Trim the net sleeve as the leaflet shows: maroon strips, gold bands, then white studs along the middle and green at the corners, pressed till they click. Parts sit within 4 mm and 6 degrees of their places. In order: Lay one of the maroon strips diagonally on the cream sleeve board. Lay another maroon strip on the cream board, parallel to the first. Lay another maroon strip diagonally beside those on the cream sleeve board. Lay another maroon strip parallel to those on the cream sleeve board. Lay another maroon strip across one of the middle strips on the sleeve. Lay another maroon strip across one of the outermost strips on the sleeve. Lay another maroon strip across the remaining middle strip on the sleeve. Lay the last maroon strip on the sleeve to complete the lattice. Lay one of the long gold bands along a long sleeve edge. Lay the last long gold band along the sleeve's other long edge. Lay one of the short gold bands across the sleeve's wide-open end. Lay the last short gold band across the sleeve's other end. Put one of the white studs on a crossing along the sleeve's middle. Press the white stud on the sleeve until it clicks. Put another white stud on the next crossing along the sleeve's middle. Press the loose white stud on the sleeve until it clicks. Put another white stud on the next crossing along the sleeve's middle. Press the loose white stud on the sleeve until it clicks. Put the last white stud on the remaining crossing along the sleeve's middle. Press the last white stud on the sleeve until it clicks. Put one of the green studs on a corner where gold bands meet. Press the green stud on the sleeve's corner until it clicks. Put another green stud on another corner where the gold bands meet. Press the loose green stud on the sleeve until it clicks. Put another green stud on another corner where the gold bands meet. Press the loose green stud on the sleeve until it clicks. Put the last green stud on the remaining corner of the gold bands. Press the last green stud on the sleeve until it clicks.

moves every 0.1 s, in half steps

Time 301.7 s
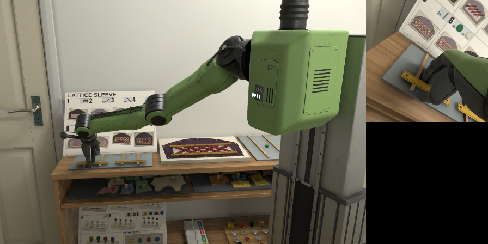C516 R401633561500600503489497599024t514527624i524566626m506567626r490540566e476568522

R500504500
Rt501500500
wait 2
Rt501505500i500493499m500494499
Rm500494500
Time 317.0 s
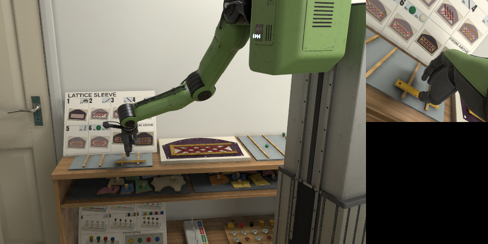C516 R440623565499600508490492599024t515527624i524566625m506566625r490540566e513550538

R499528501494498500500
R499528501
R499526501494500500500
R500526500
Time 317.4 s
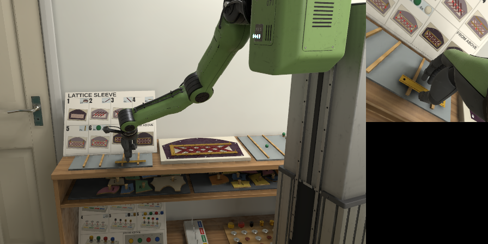C516 R440630566500600504489496599024t515527624i524566625m506566625r490540566e511551535

R500522500497500500500
R500516500497500500500
R500510500
R500506500
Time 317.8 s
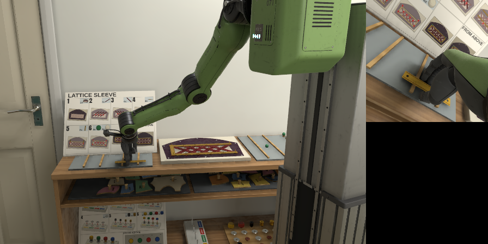C516 R439633565500600502490498599024t514527624i524566625m506566625r490540566e509552533

hold
Rt501500500
hold
Rt501505500i500496500m500495500
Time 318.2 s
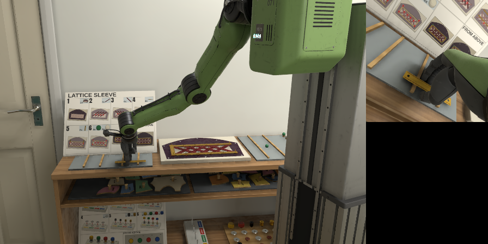C516 R439633565499600502489498599023t513528624i524566625m506566625r490540566e509552533

Rt501504500
Rt502504500i500495500m500495500
Rt502505500i500495500m500494500
Ri500495500
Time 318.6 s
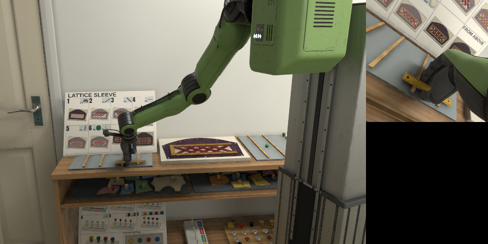C516 R439633565499600501489498599016t513530624i524560625m506560626r490540566e508552533

Rt502500500i499495500m500499499
Rt502504499i499499499m500498498
Ri499500499m500498499r500500498
hold
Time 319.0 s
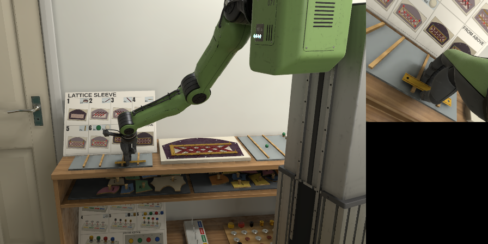C516 R439633565499600501489499599016t513529624i524560625m507560625r490540565e508552533

Rr500500497
hold
hold
R505500503
R505496503
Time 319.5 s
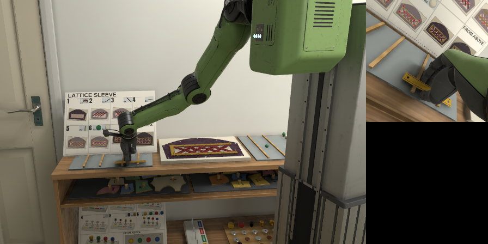C516 R439633565499600501489498599015t513530624i524560625m507560626r490540563e509552533

R504488504503500500500
R503478503506500500500
R501464499506502500500
R499456496507504502500
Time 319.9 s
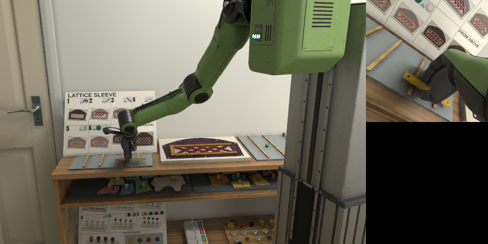C516 R440629565499600504490496599015t514530624i524560625m507560626r490540563e511551536

R492460494504510504500
R489470491502518506500
R496478480500528506500
R505486463498534504500
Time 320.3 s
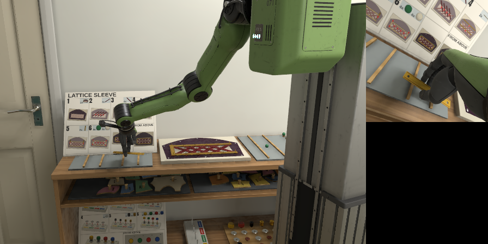C516 R438622563496600506503494600015t514530624i524560625m507560626r490540563e510550536

R520500447496538501500
R531510438496538498500
R532510437497538497500
R528502438497538497500
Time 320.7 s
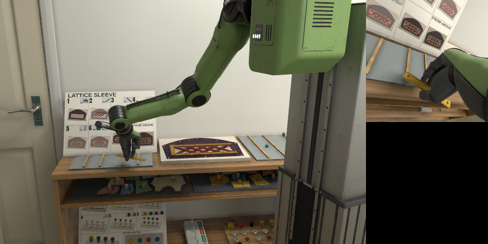C516 R444623551498600504530496595015t514530624i524560625m507560626r490540563e508554529

R525494438500538497500
R525490438502536496500
R522492446502530496500
R518496457502522496500
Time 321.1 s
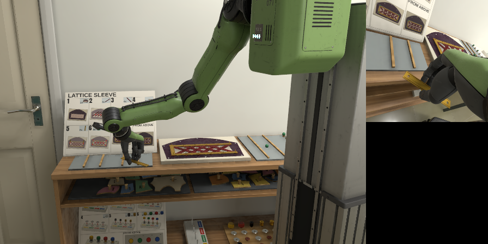C516 R449621539501600505553495585015t514530624i524560625m507560626r490540563e506556522

R511498477501512499500
hold
hold
R499502501499500499500
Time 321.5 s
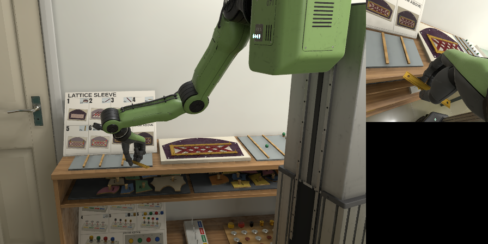C516 R450621536502600506557494582015t514530624i524560625m507560626r490540563e506557521

hold
hold
B500500499
B500500494
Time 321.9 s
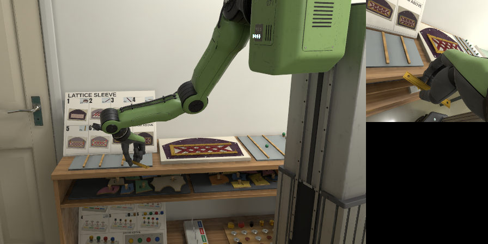C516 R450621536503600505557494582015t514530624i524560625m507560626r490540563e505557520

B500500485
B500500473
R501500501 B500500461
B500500451
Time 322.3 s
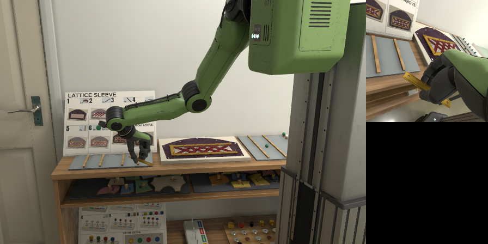C516 R456621545503600505563494578015t514530624i524560625m507560626r490540563e510557525

B500500442
R501500501 B500500435
B500500428
B500500424
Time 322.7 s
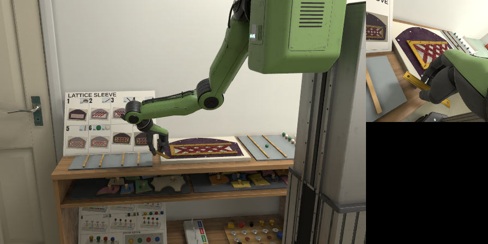C516 R474621565504600505576494565015t514530624i524560625m507560626r490540563e523557536

B500500420
R503498500 B500500418
B500500417
B500500418
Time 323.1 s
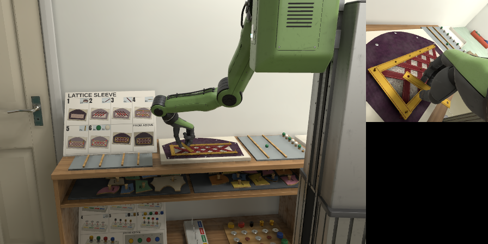C516 R502621586505600504589494545015t514530624i524560625m507560626r490540563e543557545

B500500422
B500500427
R499500499500500500500 B500500433
B500500440
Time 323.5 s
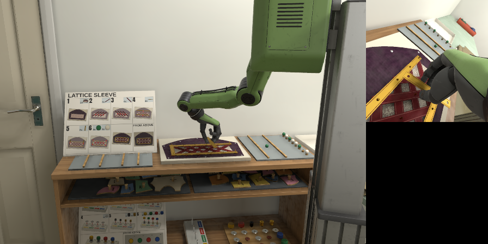C516 R531621598506600502597494525015t514530624i524560625m507560626r490540563e563557550

B500500449
B500500460
R499498499 B500500470
B500500481
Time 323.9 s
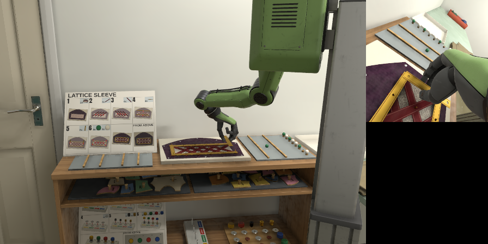C516 R549621602506600502599494513015t514530624i524560625m507560626r490540563e574557550

hold
hold
hold
R505508503497498500500 B500500500
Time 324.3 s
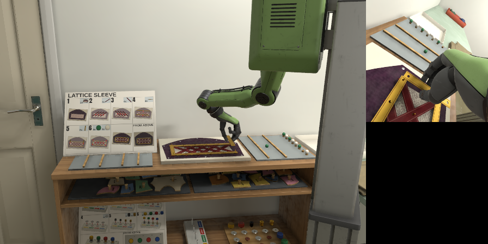C516 R551621602506600501599494511015t514530624i524560625m507560626r490540563e576557550

R512518505493496498500
R512524505
R508522503499498501500
R503514500
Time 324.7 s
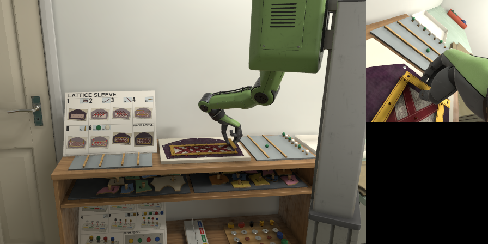C516 R553626603506600499599494514015t514530624i524560625m507560626r490540563e575557551

hold
hold
hold
R500502500
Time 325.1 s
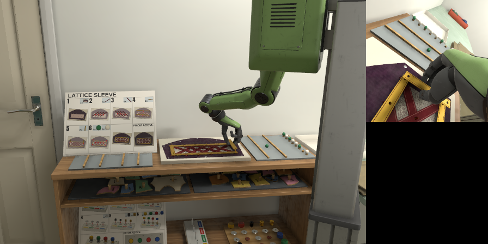C516 R553626603506600499599494514015t514530624i524560625m507560626r490540563e575557550

R501506501
R501508501
R500508500499500501500
R499508499
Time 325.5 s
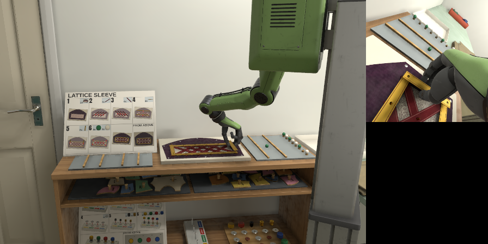C516 R554628603506600498599495514015t514530624i524560625m507560626r490540563e574557551

R499508499
R500506500
R501506499
hold
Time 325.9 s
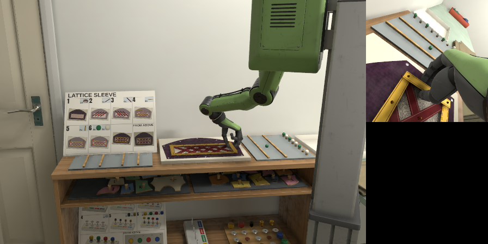C516 R554629603505600498599495514015t514530624i524560625m507560626r490540563e574557550

hold
hold
Rt500502500i500499500m500499500
Rt500501500i500499500m500499500
Rt500498500i500502500m500502500
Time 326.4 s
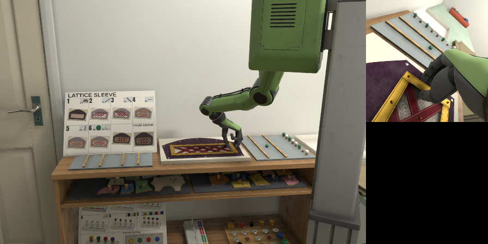C516 R554629603505600498599495514016t514529625i524561625m507560626r490540563e574557550

Rt500497500i500503500m500503500
Rt500496500i500504500m500504500
Rt500498500i500504500m500506500r500500501
Rt501500500m500504499r500500502
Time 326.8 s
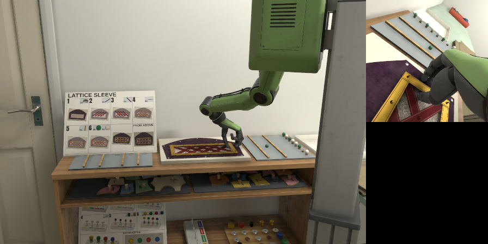C516 R554629603505600498599495514024t514526625i524565625m507565626r490540563e574557550

Rr500500503
R499498501t501501500
R499494501
R500488500
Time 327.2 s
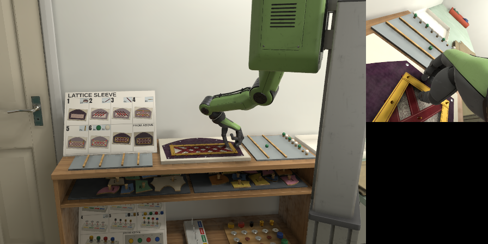C516 R553629603505600498599495514024t515527625i524566625m507567625r490540566e574557550

R501482499501498499500
R503478500501498499500
R505472506503496497500
R516474515506494498500
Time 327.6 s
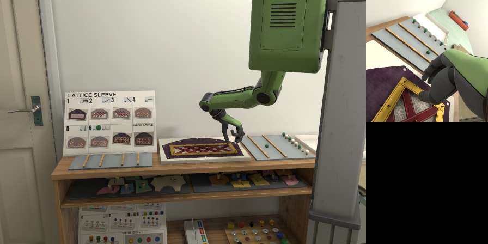C516 R554624604507600500598493516024t515527625i524566625m507567625r490540566e577557551

R528480529510494499500
R543482542516490500500
R560478556521484500500
R577480557524478497500
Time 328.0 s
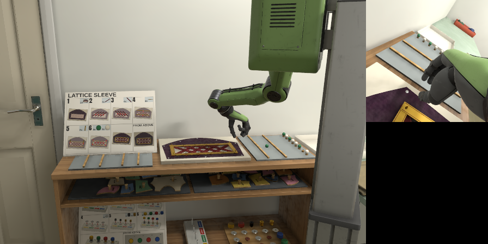C516 R565620614507599513597490524024t515527625i524566625m507567625r490540566e586554553

R585484548522472494500
R588494529516468494500
R590504511510466491500
R588510497505466490500
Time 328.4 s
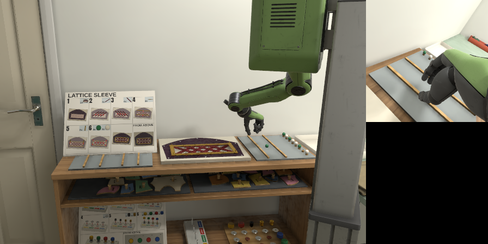C516 R583619620508597525588482544024t515527625i524566625m507567625r490540566e606548553

R582510486501464492500
R571508480499464493500
R559504479495464494500
R544498480493464495500
